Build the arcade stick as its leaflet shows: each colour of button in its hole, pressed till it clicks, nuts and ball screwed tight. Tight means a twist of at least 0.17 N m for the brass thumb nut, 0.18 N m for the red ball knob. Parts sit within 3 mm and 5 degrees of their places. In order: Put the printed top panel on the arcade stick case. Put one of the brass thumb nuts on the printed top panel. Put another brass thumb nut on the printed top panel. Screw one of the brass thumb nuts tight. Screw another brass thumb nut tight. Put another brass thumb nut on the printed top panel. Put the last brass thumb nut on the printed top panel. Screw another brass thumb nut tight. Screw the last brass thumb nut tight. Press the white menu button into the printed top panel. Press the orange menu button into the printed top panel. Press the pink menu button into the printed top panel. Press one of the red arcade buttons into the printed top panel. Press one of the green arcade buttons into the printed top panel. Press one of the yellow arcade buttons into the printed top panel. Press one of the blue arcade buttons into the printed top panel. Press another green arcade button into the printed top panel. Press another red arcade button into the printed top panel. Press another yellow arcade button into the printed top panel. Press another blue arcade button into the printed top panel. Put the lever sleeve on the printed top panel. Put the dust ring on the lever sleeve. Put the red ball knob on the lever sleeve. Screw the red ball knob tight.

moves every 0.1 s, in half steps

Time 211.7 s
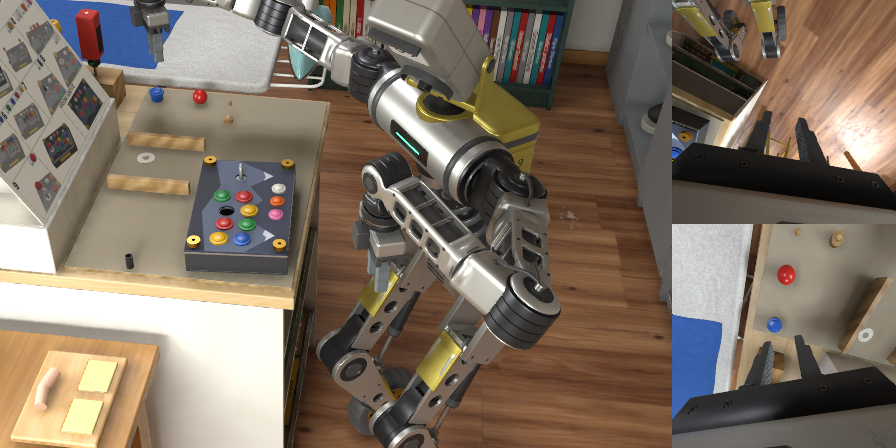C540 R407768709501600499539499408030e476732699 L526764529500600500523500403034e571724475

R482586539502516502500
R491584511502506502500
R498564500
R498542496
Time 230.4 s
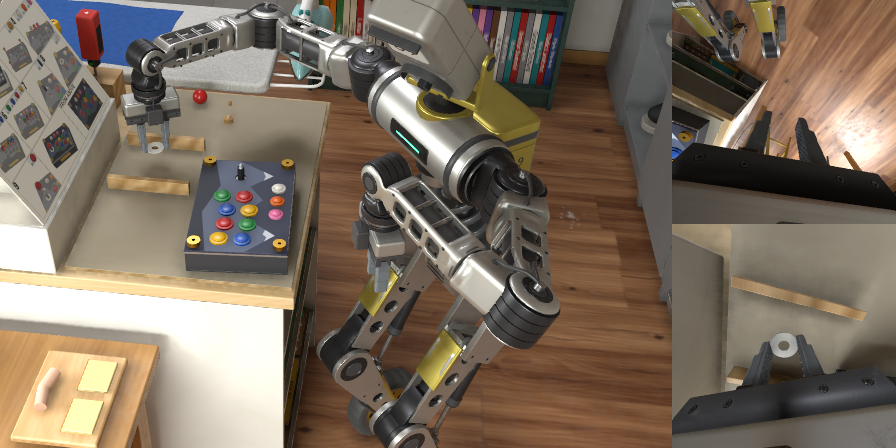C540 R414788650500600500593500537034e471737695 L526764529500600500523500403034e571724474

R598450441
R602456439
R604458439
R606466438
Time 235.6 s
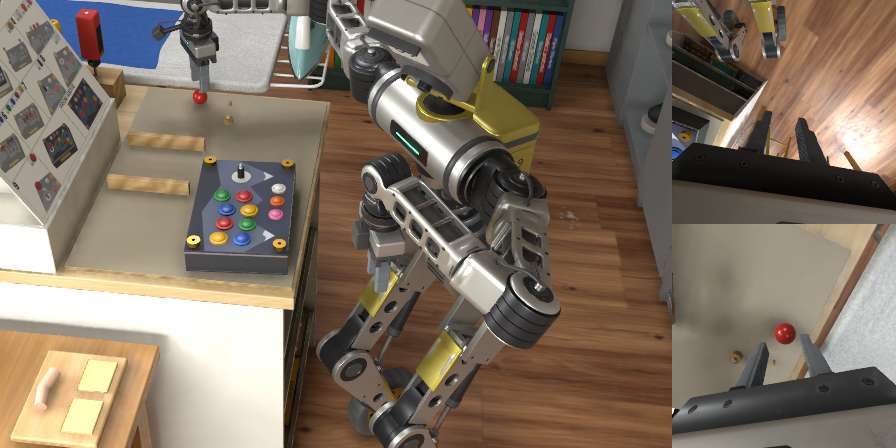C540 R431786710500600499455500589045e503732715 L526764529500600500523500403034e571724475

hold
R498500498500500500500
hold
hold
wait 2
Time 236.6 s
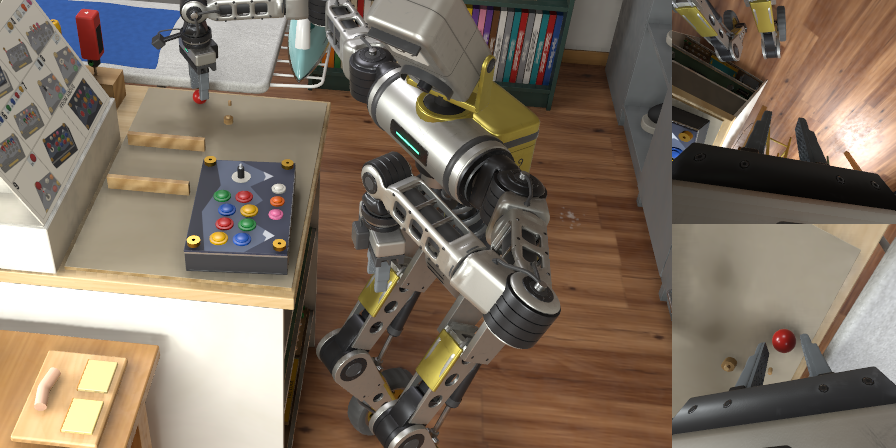C540 R430792710500600500453500588045e502733715 L526764529500600500523500403034e571723475

R500528500
R500520500
R500510500
hold
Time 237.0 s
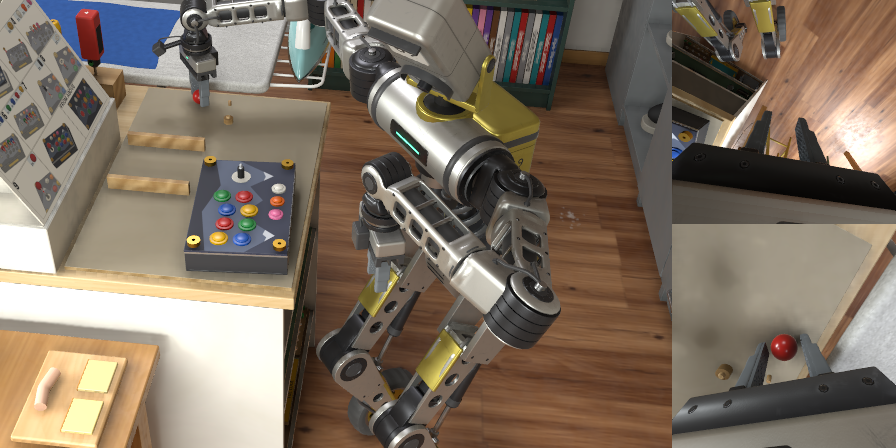C540 R430795710500600500453500588045e502733715 L526764529500600500523500403034e571723475

hold
R500500500500500500476
hold
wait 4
R500492500
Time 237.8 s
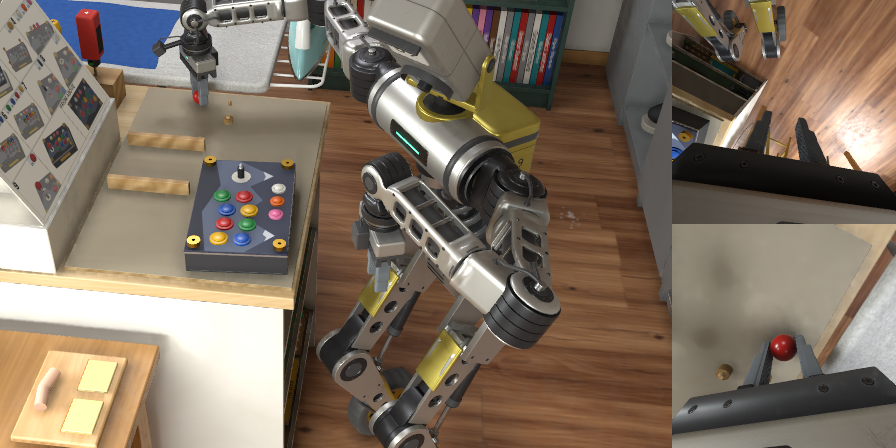C540 R430795710500600500453500588032e502733715 L526764529500600500523500403034e571723475

R500484500
R500472500
R500464496500498500500
R505462486500484500500
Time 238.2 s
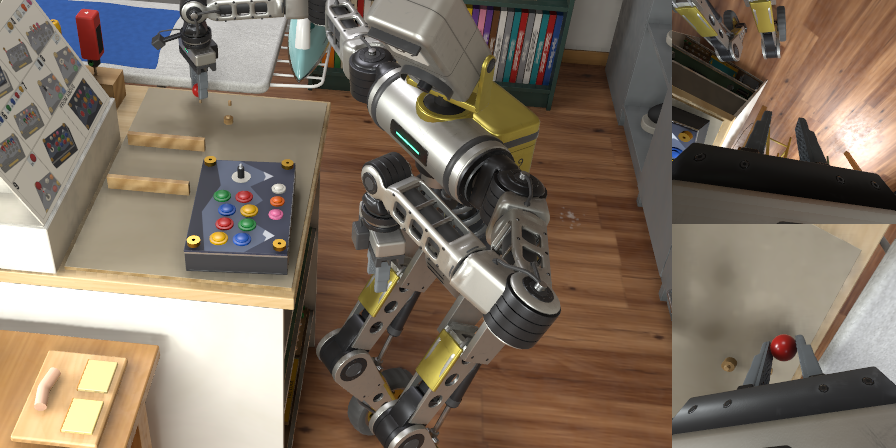C540 R430791710500600500452500588032e502733715 L526764529500600500523500403034e571723475

R511466471500466500500
R519470448500440500500
R525474426500416500500e508502503
R530476416500404500500e508506503
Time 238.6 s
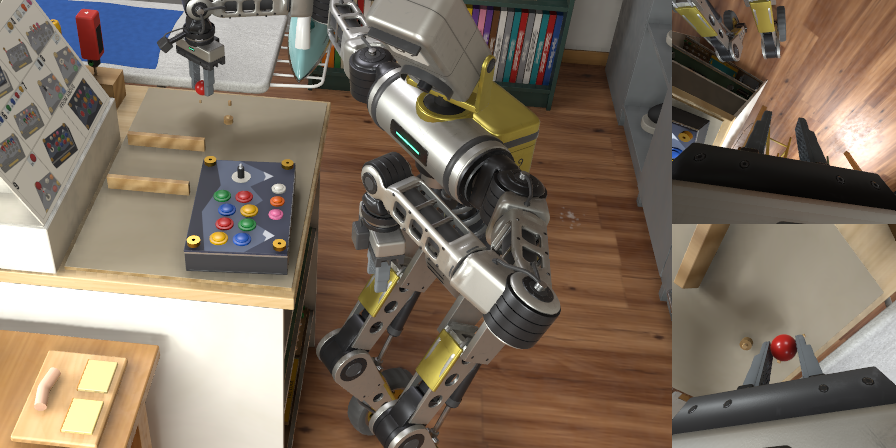C540 R434783699500600500419499559032e504733716 L526764529500600500523500403034e571724475

R530478416500400500500e500504500
R530478416498400498500e492502497
R530478414498400498500e488502497
R530478414500400500500e480504494
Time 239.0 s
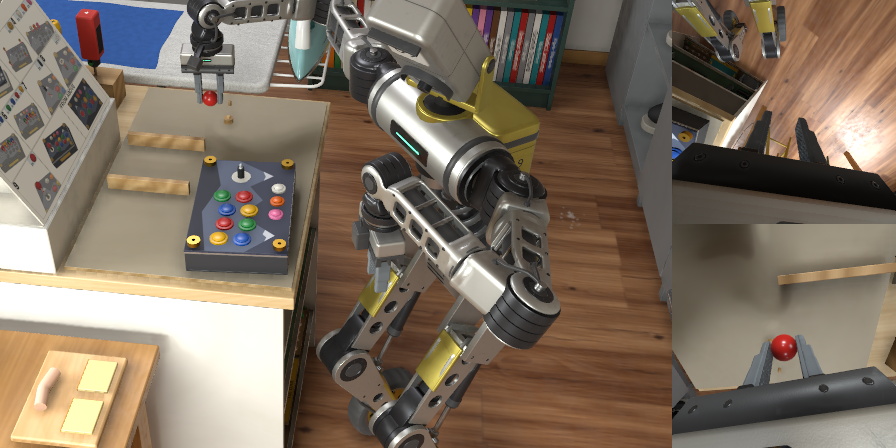C540 R441778681500600500401500487032e503733715 L526764529500600500523500403034e571724475

R530478412500400500500
R530478414500402498500
R530480414500402498500
R530478414500400500500
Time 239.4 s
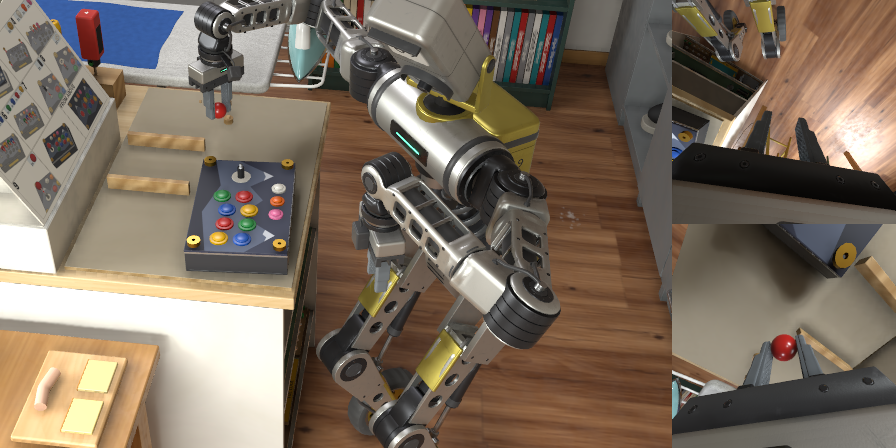C540 R446774664500600500430500429032e496734712 L526764529500600500523500403034e571724475

R530478414500400500500
R530478416500400498500
R530478416498400498500
R530478414498402500500
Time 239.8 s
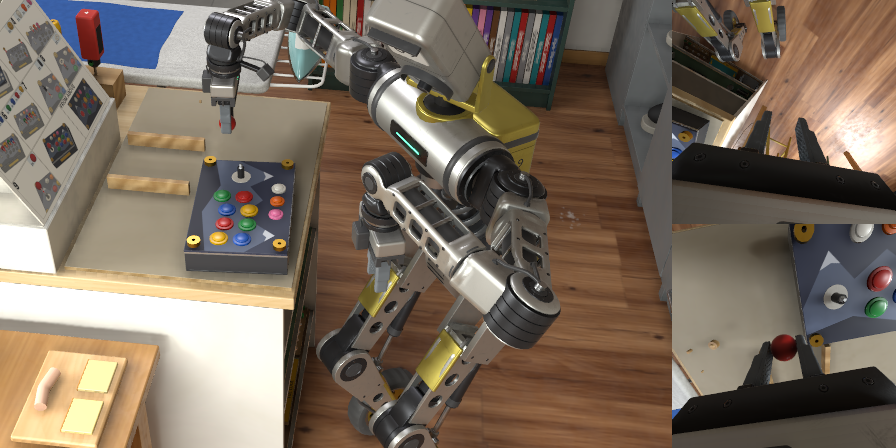C540 R454768643500600500509500400032e484733706 L526764529500600500523500403034e571724475

R530478416500404500500
R529482422500410500500e441490444
R524488432500420500500e450490451
R517500451500444500500e465496463
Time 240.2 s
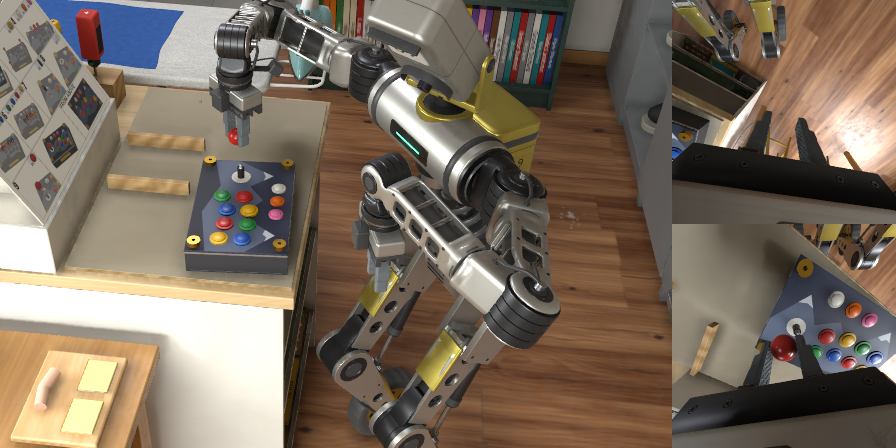C540 R460764626499600500570501428032e470732694 L526764529500600500523500403034e571723475

R509510471500466500500e482500480
R505510488
R502504498498496500500
R500500500
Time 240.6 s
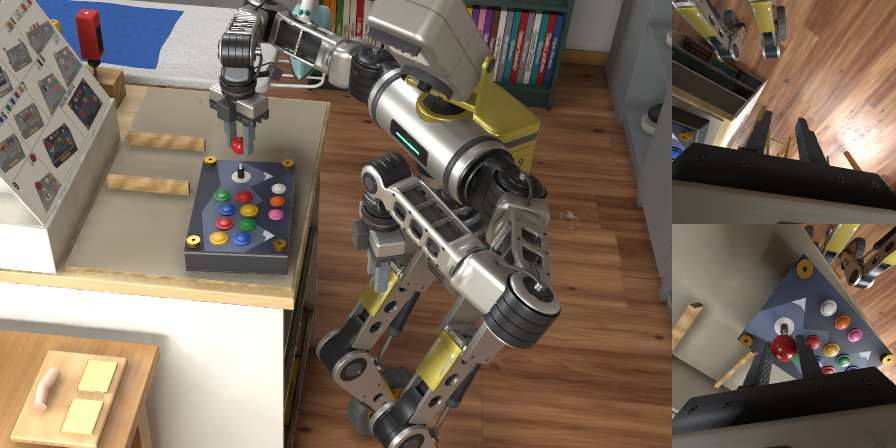C540 R461766622499600500580500440032e468732691 L526764529500600500523500403034e571724475

hold
hold
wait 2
R500518500
R500536500
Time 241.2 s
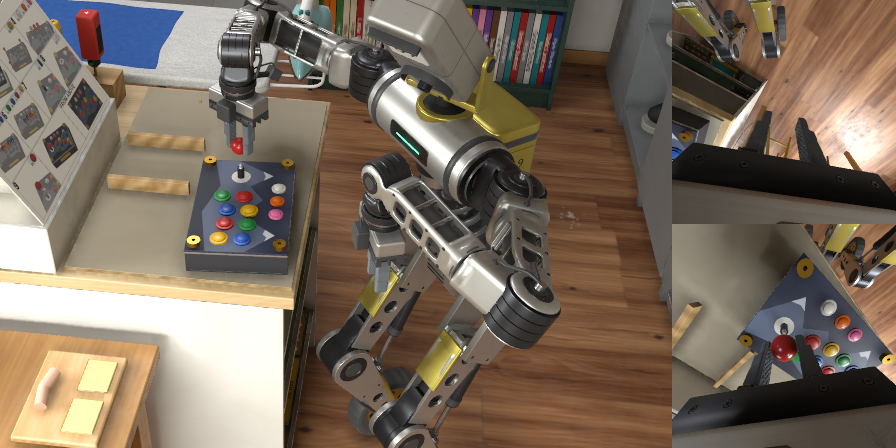C540 R461767622500600500580500440032e468732691 L526764529500600500523500403034e571724475

R500536500
R502526500
R500520500
R500516500
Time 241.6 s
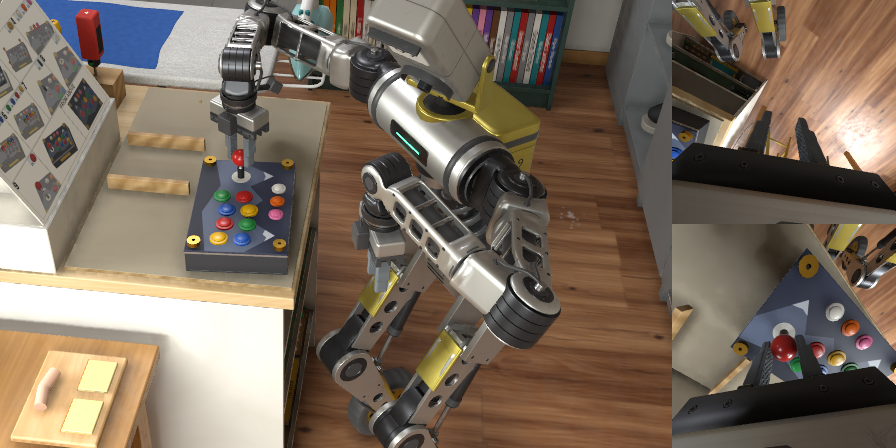C540 R461774622500600500580500440032e469734692 L526764529500600500523500403034e571724475

hold
R500504500502500500500
hold
hold
R500504500502546500500
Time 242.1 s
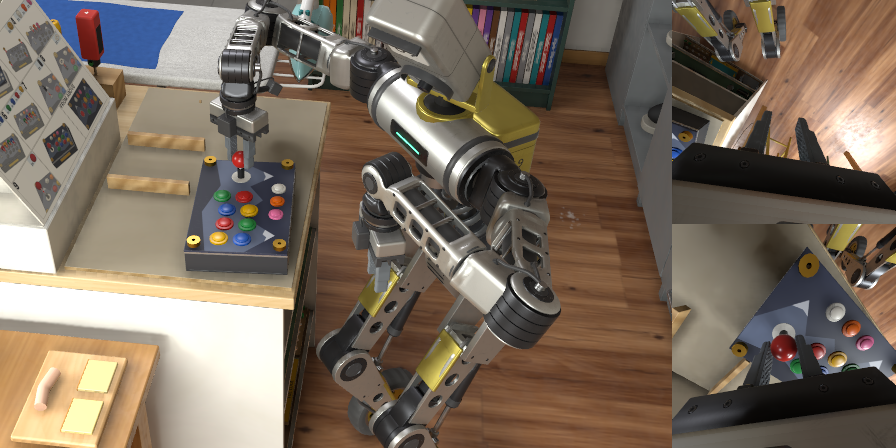C540 R462774622500600499577499437032e469734693 L526764529500600500523500403034e571724475

R500504500502594500500
R500504500502612500500
R500504502502612500500
R500504502502612500500
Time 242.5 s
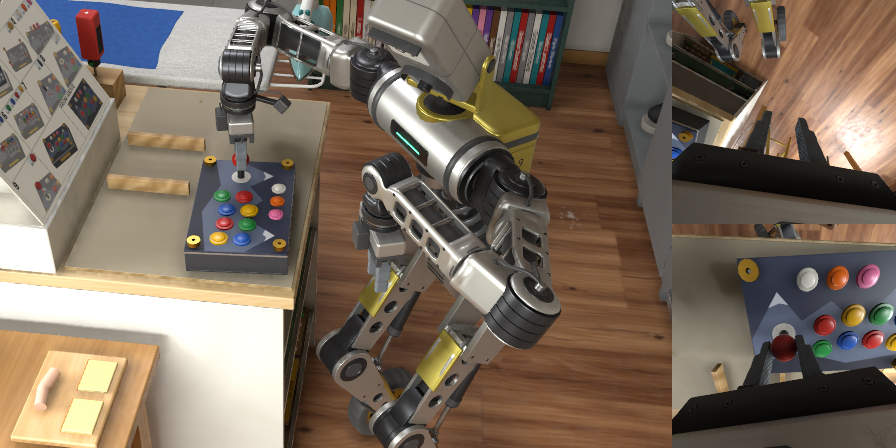C540 R462774622500600499506499400032e469735693 L526764529500600500523500403034e571724475

R500504500502612498500e500494500 Le500500500
R500504500502612498500
R500504502502612498500
R500504502500612498500
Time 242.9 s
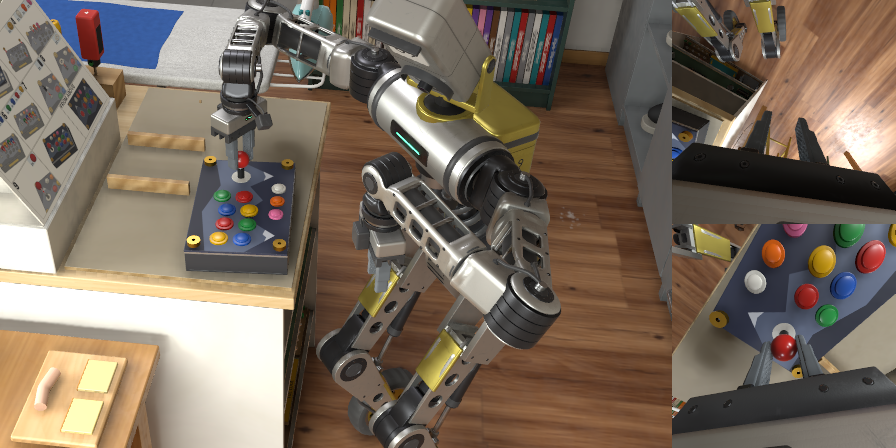C540 R462774622499600500430499429032e469734693 L526764529500600500523500403034e571724475

R500504502500614498500
R500504502500614498500
R500504502500612498500
R500504502500612498500e502494500
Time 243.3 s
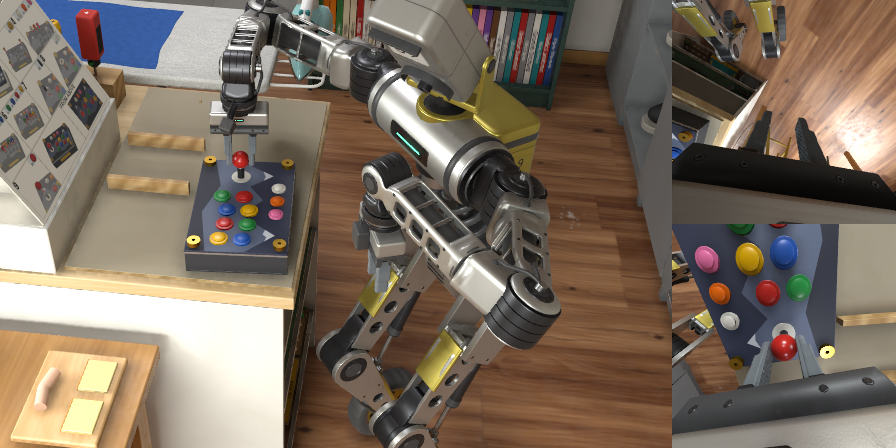C540 R462774622499600500400499505032e469734692 L526764529500600500523500403034e571724475

R500504502500612498500
R500504502500614498500
R500504502500614498500
R500504502498612500500
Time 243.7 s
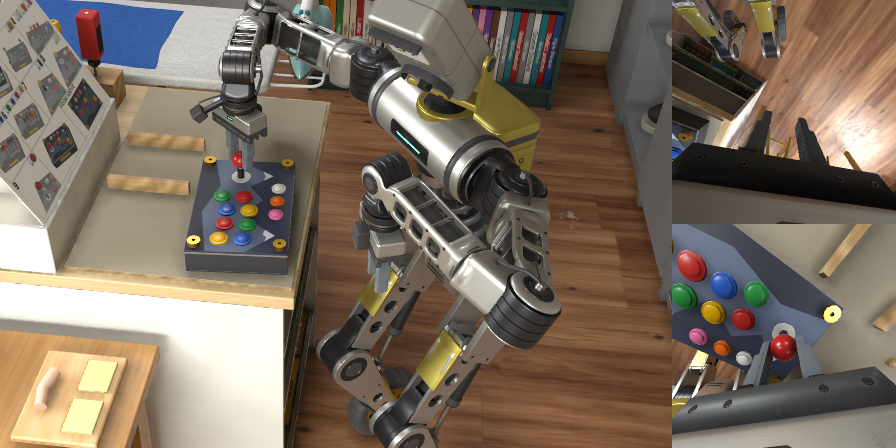C540 R462775622499600501438499578032e469733692 L526764529500600500523500403034e571723475

R500504502498612500500
R500504502498612498500e504494502 Le502500500
R500504502498612498500
R500504500498614500500
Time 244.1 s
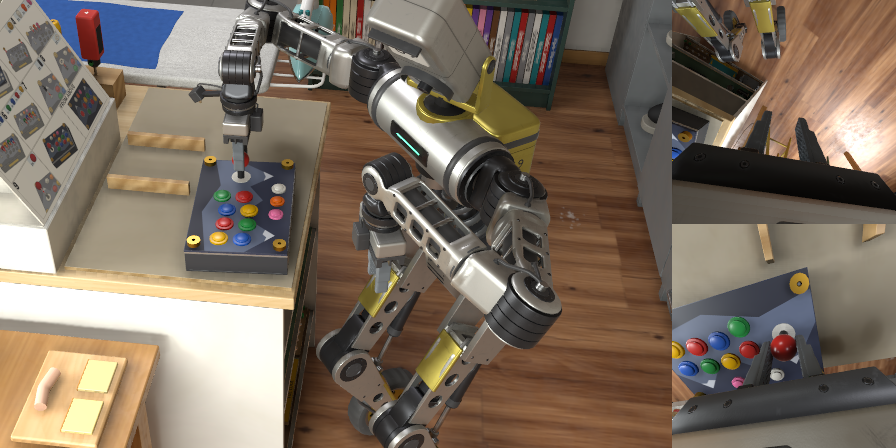C540 R462775622500600501506499600032e469733692 L526764528500600500523500403034e572723475

R500504500498614500500
R500504500498612500500
R500504500498612500500
R500504500498612500500
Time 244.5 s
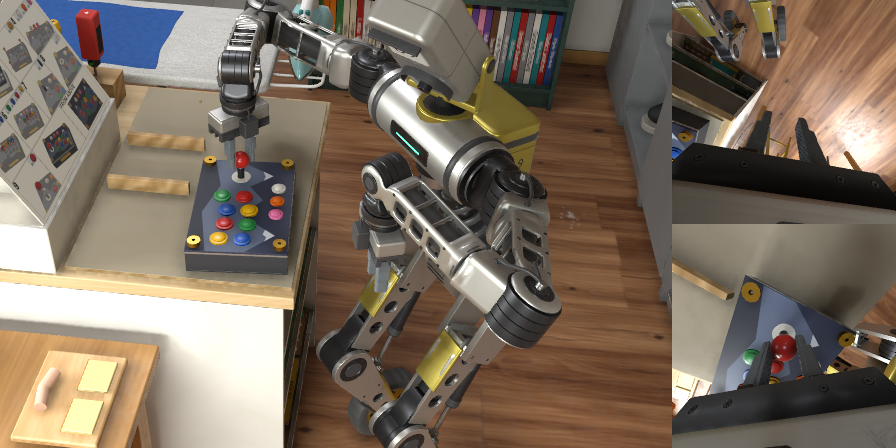C540 R462775622500600500585499553032e469733692 L526764529500600500523500403034e571723475

R500504500500606502500e504492504
R500504500500566502500
R500504500500524502510
R500504500500504502509
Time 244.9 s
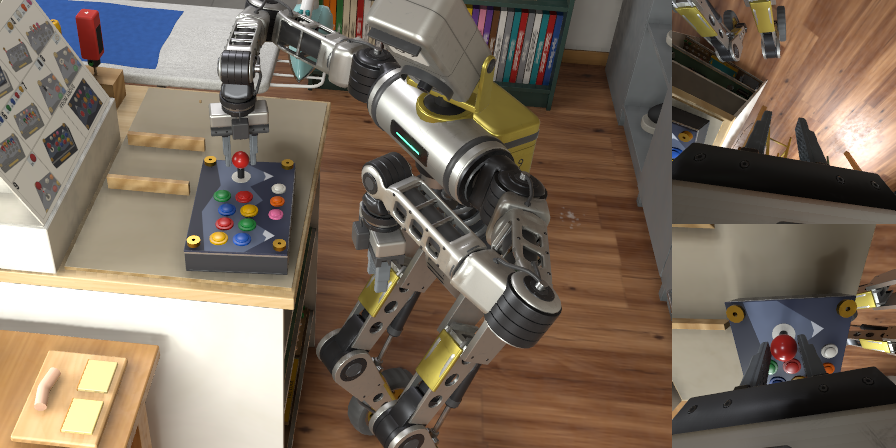C540 R462775622500600500599499516042e469732693 L526764529500600500523500403034e571723475

hold
hold
hold
hold
R500498502500454500500
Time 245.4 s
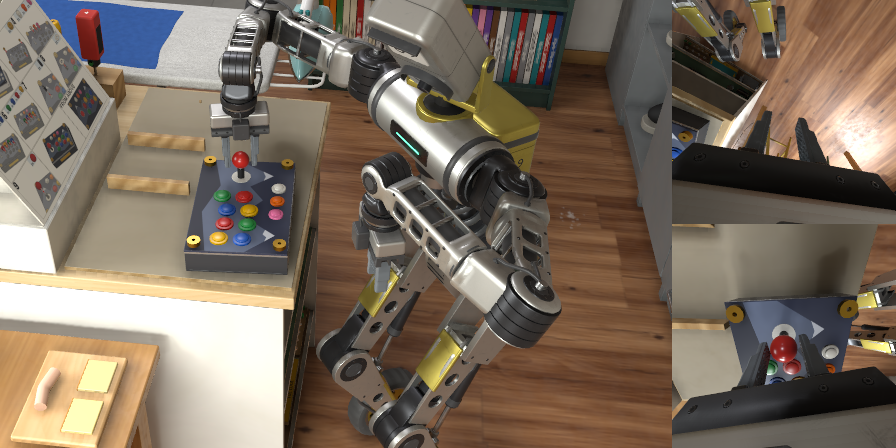C540 R462775622500600500599500516041e469732693 L526764529500600500523500403034e572723475

R500496502500406500500
R500496500500390500500
R500498500500390500500
R500500500500388500500
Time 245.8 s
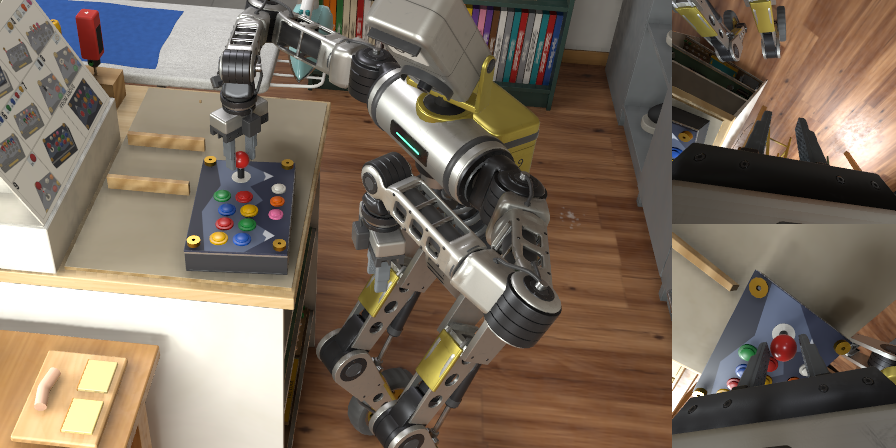C540 R462774622500600500560500580041e469733693 L526764529500600500523500403034e572723475

R500502500500388500500
R498500500500388500500
R500500500500388500500e502494500
R500500500500388500500
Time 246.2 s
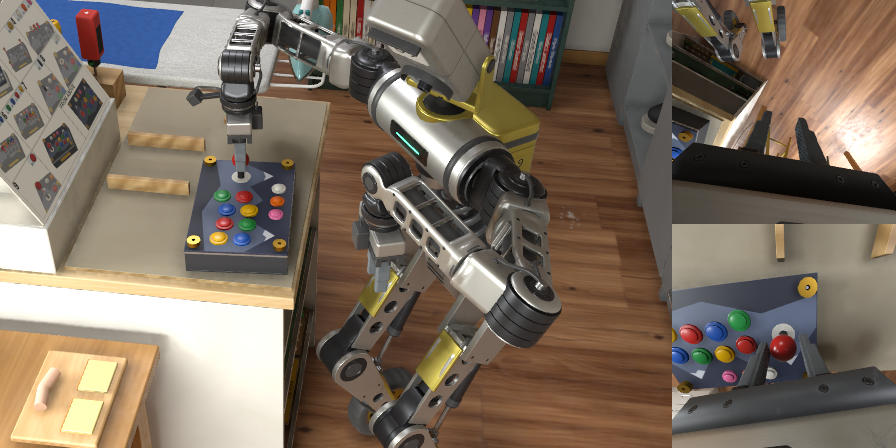C540 R461775622500600500480500598041e469733693 L526764529500600500523500403034e572723475

R500500500500388500500
R500500500500390500500
R500500500500390500500
R500500500500388500500
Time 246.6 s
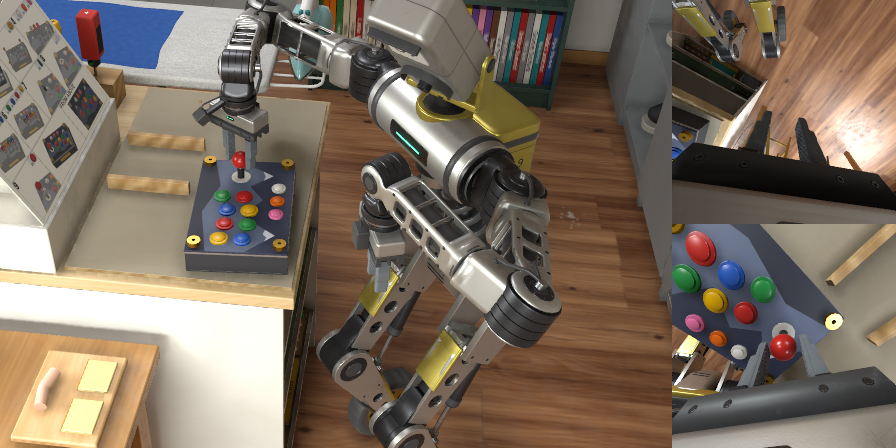C540 R462775622500600500413500550041e469733693 L526764529500600500523500403034e572723475

R500500500500388500500
R500500500500388500500
R500500500500388500500
R500500500500388500500e502496500
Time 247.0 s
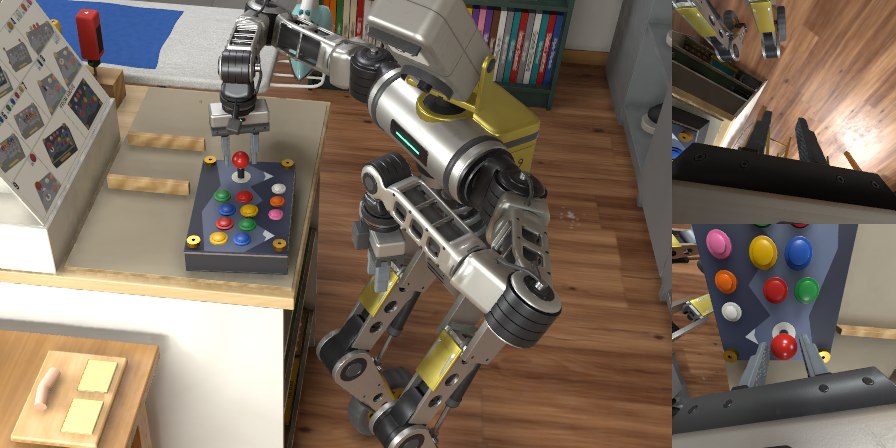C540 R461774622500600500405500468041e469734692 L526764529500600500523500403034e572723475

R500500500500388500500
R500500500500388500500
R500500500500388500500
R500500500500390500500
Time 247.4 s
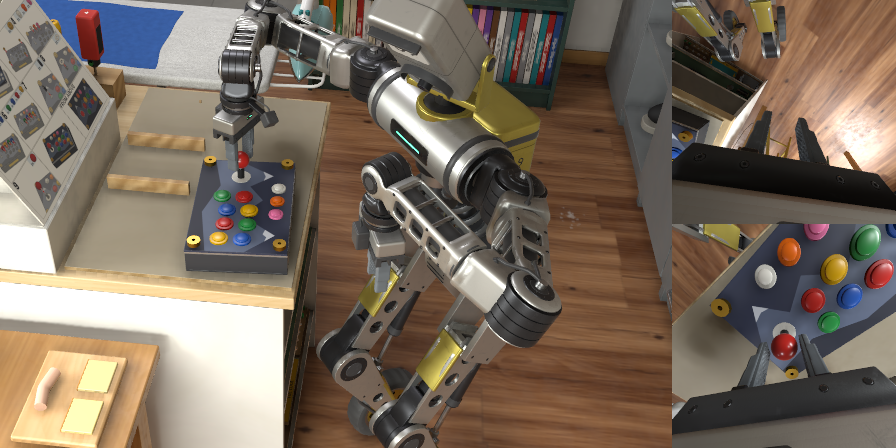C540 R461774622500600500461500408041e469734692 L526764529500600500523500403034e572723475

R500500500500390500500
R500500500500388500500
R500500500500388500500e500496500 Le502500500
R500500500500388500500 Le498506500
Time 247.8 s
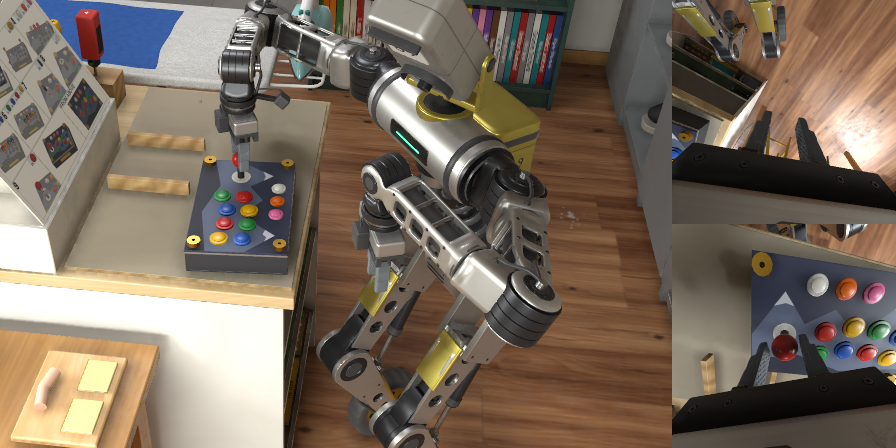C540 R461775622500600500543500410041e469734693 L526764529500600500523500403034e572723475

R500500500500396500500
R500500500500436500500
R500500500502478500488
hold
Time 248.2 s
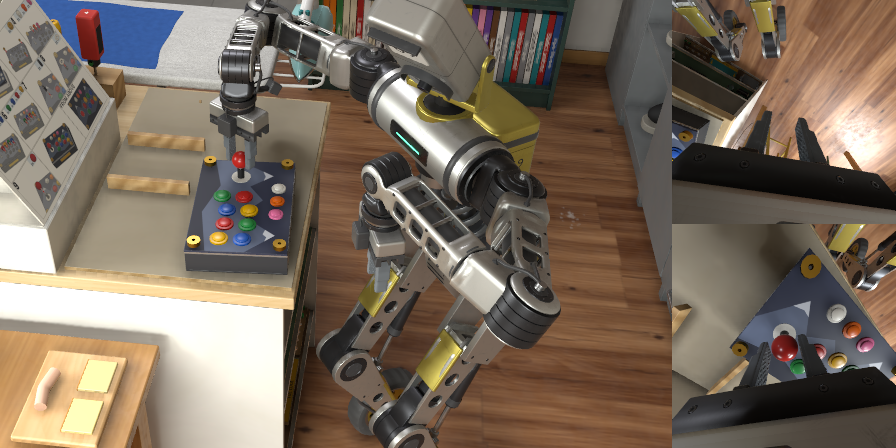C540 R461774622500600500581500441039e469734692 L526764529500600500523500403034e571724475

R498500500500500500500
hold
R498500500500500500496
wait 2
R498500500500548500500
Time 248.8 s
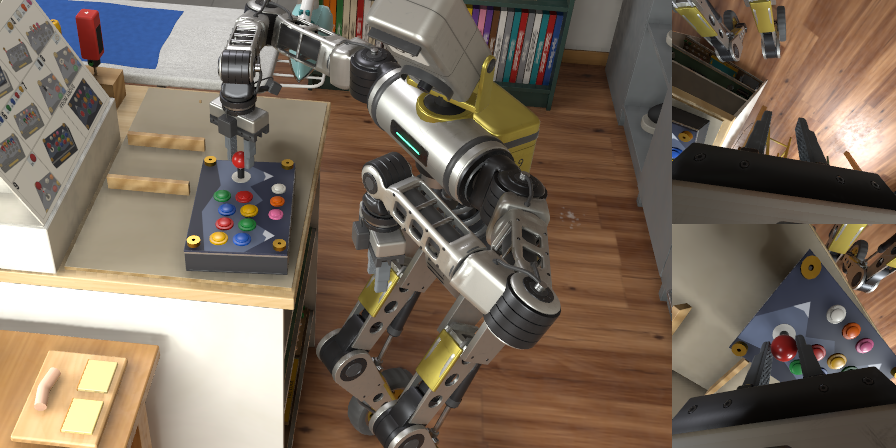C540 R462774622500600500582500442033e469734692 L526764529500600500523500403034e571724475

R498502500500596500500
R498502500500612502500
R498500500500612502500
R498500500500614500500
